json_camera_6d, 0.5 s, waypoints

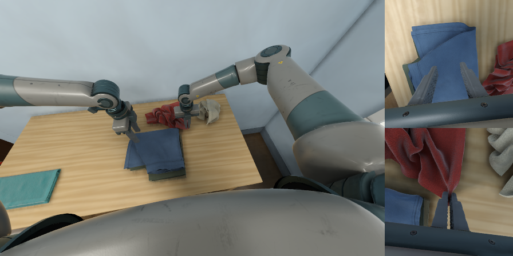R -31 -14 803, -1 53 85, 99 -14 9, 6. L -268 34 620, 0 54 84, -17 -83 53, 50. Base. Head -9 57. Camera 1524, 0 -54 -84
{"right": {"position": [-0.031, -0.014, 0.803], "rotation": [-0.166, -0.834, 0.526, 0.986, -0.137, 0.093], "gripper": 0.006}, "left": {"position": [-0.268, 0.034, 0.620], "rotation": [-0.986, 0.141, -0.086, -0.166, -0.832, 0.530], "gripper": 0.050}, "base": [0.000, 0.000, 0.000], "head": [-0.151, 1.001]}

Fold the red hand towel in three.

{"right": {"position": [-0.007, 0.017, 0.774], "rotation": [-0.255, -0.814, 0.522, 0.967, -0.214, 0.139], "gripper": 0.007}, "left": {"position": [-0.268, 0.034, 0.620], "rotation": [-0.986, 0.141, -0.086, -0.166, -0.832, 0.530], "gripper": 0.050}, "base": [0.000, 0.000, 0.000], "head": [-0.151, 1.000]}
